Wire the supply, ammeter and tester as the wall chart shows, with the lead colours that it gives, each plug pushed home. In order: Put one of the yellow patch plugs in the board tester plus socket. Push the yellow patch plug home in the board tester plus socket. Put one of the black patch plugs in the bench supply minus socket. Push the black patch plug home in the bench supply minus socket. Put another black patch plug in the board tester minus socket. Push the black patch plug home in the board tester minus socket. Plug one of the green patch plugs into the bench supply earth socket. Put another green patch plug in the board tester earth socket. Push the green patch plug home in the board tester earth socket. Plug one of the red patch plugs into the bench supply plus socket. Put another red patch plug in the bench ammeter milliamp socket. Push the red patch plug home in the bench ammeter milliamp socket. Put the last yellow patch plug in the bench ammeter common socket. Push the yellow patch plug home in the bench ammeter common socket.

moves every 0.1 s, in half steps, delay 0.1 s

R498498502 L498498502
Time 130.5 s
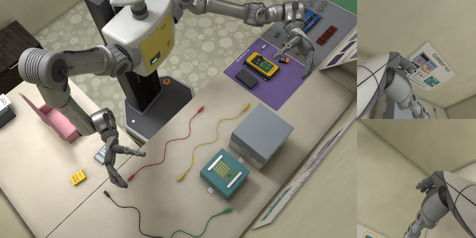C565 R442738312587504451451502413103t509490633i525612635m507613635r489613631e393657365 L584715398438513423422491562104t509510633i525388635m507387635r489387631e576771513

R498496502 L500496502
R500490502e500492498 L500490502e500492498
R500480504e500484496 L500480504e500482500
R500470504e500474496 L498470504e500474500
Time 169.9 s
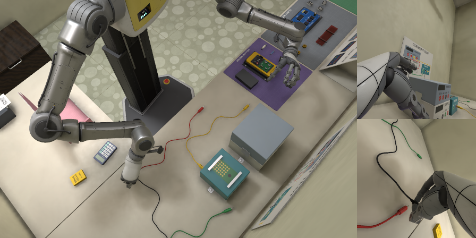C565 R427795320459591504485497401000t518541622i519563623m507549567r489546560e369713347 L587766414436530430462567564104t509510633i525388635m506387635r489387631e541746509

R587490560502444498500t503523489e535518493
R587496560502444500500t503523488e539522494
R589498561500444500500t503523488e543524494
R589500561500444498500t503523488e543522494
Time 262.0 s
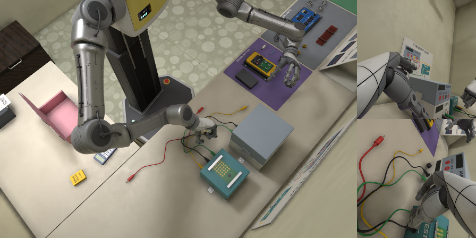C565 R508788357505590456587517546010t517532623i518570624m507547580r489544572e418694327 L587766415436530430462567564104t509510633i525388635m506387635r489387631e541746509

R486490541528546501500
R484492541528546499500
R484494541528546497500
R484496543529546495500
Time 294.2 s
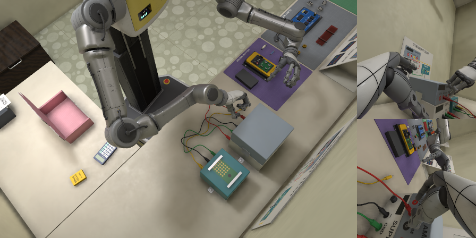C565 R546772380542581458570500572009t517532622i518568623m507547580r489543571e434717338 L587766415436530430462567564104t509510633i525388635m506387635r489387631e541746509

Rr500500501
hold
hold
hold
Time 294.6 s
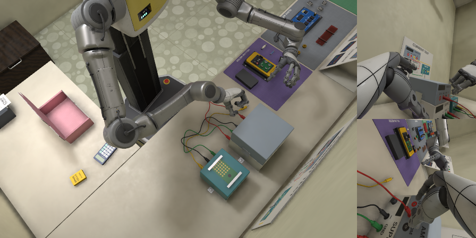C565 R544771382542581458570500571010t517532622i518570624m507547580r489543571e433716338 L587766415436530430462567564104t509510633i525388635m506387635r489387631e541746509

hold
Li499500500m500504500
Li497500500m499525496r499517501
Li494500500m499554477r499546491
Li493500500m500555458r500565460
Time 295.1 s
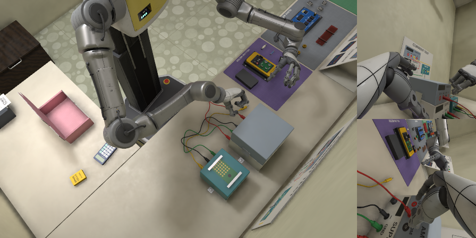C565 R544771382542581458570500572010t517532622i518570624m507547580r489543571e433716338 L587766415436530430462567564097t509510633i523388635m506406633r488399632e541746509

Lm501533455r501547443
Lm501512474r502519454
Lm501503491
Lm500501494r500500494
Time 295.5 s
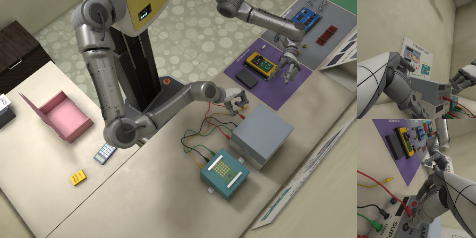C565 R544771382542581458570500572010t517532622i518570624m507547580r489543571e433716338 L587766415436530430462567564073t509510633i517389635m506452586r489457574e541746509

R498498498 L498496502t500497501i499501501r500500498
R482494476505498494500 L492468499511494493500t501494501i499505501
R463488448507496487500 L484432497521486486500t502491501i500508501
R445486427510494481500 L474404496528480481500t502490500i500509500
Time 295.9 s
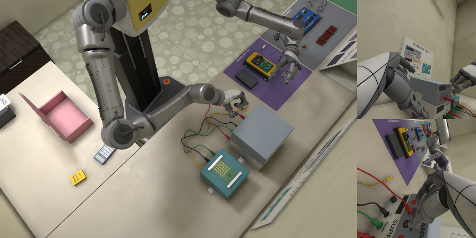C565 R543770378544580460569497572010t517532622i518570624m507547580r489543571e431716337 L587763414439536430462565566066t509505634i516393635m506453581r489457571e540747512

R436484412512494477500 L469388493532476479500t501491500i500510500
R433484401515492473500 L467382489536474477500t502491498i500510497
R431484397515492473500 L461390484536476475500t502491495i500510494e530472547
R431486395515492473500 L452410481537476473500t502490492i500510491e521484508
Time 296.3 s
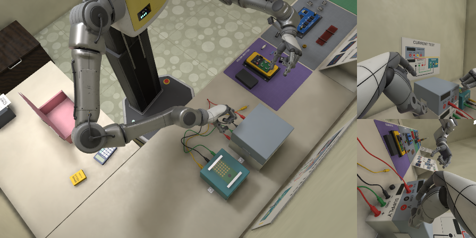C565 R531767361559575470564479574010t517532622i518570624m507547580r489543571e408712334 L582742413458562434460553575046t512493633i516407634m506453581r489457571e540746530

R431486395515494473500 L438448474537476471500t502490490i500509491e502504474
R431484395515494473500 L427488469537478471500t502490493i500509494e487518451
R431484397515492473500 L423534467539482470500t502491496i501509497e471528441
R438486408512494475500 L429566469539486468500t501493499i501510500
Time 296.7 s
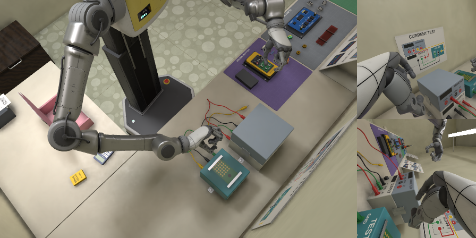C565 R517763340573565481554460574010t517532622i518570624m507547580r489543571e389709336 L570735408482584448457540581027t515479623i517420624m506453581r489457571e541746527

R461490442507496485500 L444592477541488468500i501505500
L457606484541490468500t501497500i501505500
L471614489541492466500t501496500
L475616490541494466500i500503500
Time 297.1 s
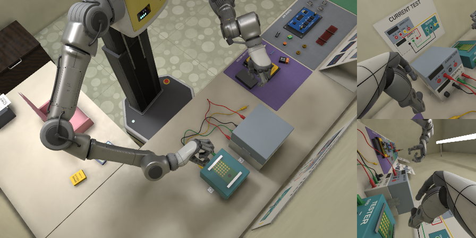C565 R511762330579559487548452573010t517532622i518570624m507547580r489543571e384707336 L560755404506596474458526587017t516474622i518428624m506453580r489457571e533752517

L475618490541494466500t501495500
R498498502 L475618490541494466500t500497499i500504499m500500499
L477610490537494467500t500492498i501509497m500500497r500500497
L481594492533494473500t500499500i500501500m500500501r500500501
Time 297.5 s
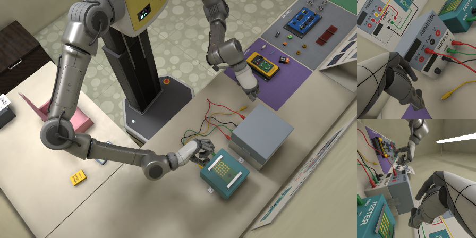C565 R511762330579559486548452573010t517532622i518570624m507547580r489543571e384707337 L556779402531595503458511590010t517469622i518431623m507453580r489457571e526756509

L488566497522496480500i500497501m500500501r500500501
L494536501513498489500m500500502
L496514504
hold
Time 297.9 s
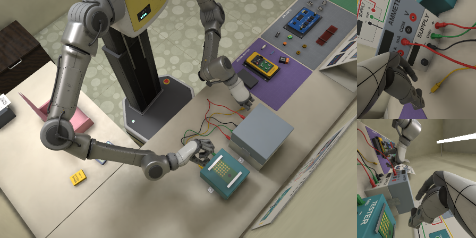C565 R511762330579559486548452573010t517532622i518570624m507547580r489543571e384707337 L554791402542589517456503590010t517468622i518430624m507453580r489457571e521757503

L500498502
hold
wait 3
R500498504
R502498504
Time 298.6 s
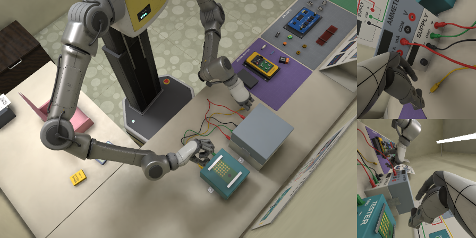C565 R511762330579559486548452573010t517532622i518570624m507547580r489543571e384707337 L554791402541589517457503590010t517468622i518430624m507453580r489457571e521757503

R502498504
hold
hold
L500536502e500500500
L498568500500502498500e494502501
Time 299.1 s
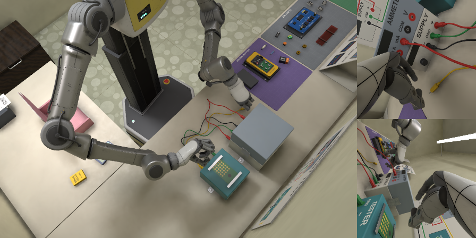C565 R511762330579559486548452573010t517532622i518570624m507547580r489543571e384707337 L554791402541589517457503590010t517468622i518430624m507453580r489457571e521757503

L500570502e492504499
L500550502e492502497
L498538504e494502497
L498528504
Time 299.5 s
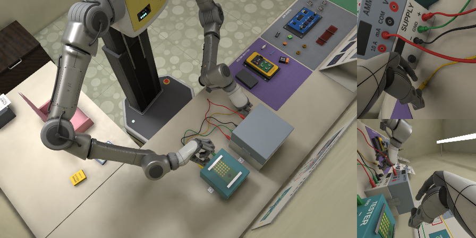C565 R511762330579559486548452573010t517532622i518570624m507547580r489543571e384707337 L555804401542589518457503590010t517468622i518430624m507453580r489457571e520758503

L498516502
hold
L500506504t501497501i500503501
Li500504501
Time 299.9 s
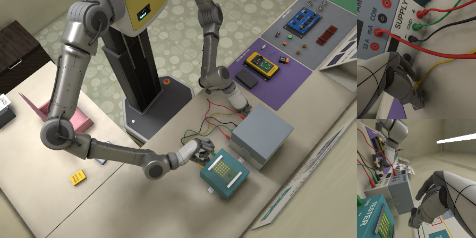C565 R511761330579559486548452573010t517532622i518570624m507547580r489543571e384707337 L554807401543589517457503590010t517468622i518431623m507453580r489457571e519758503

Lt500496500
L500508504t501495500i501505500
Lt501495500i501506500
Lt501496500
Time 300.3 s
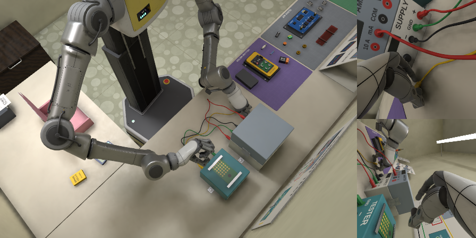C565 R511762330579559486548452573010t517532622i518570624m507547580r489543571e384707337 L554807401543589517457504590005t517465622i518433624m507453580r489457571e519758503

Lt501496500i501505500
Lt501496500i501505500
Lt500497499i501504498
Lt501488495i503514493m500500497r500500497
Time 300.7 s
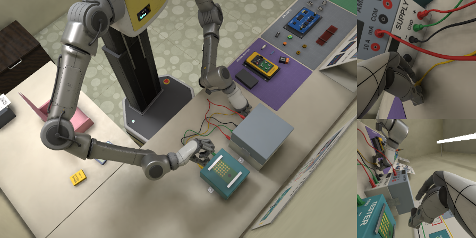C565 R511762330579559486548452573010t517532622i518570624m507547580r489543571e384707337 L555807401543589516457504590000t518460622i518435624m507453580r489457571e519758503

Lt502480491i504521488
Lt502477489i504523487m500500496r500500497
Lt502478490m500500497r500500497
Lt502478490m500500497r500500497
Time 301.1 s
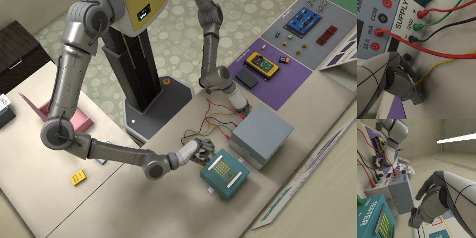C565 R511762330579559486548452573010t517532622i518570624m507547580r489543571e384707337 L555807401543589517457504590000t518459621i520436623m507453577r489457568e519758503

Lt502478490m500500497r500500497
Lt503478490m500500497r500499497
Lt503477489m500500497r500499497
Lt503477489i504522488m500500497r500499497
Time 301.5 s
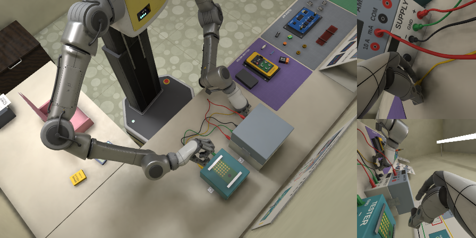C565 R511762330579559486548452573010t517532622i518570624m507547580r489543571e384707337 L555807401543589517457503590000t518459622i520436623m507453573r489456564e519758503

Lt503478489m500500497
L500496504t503477489m500499497r500499498
L498474504500502500500t503477489
L493446509502512500500t503477489m500498499r500498499
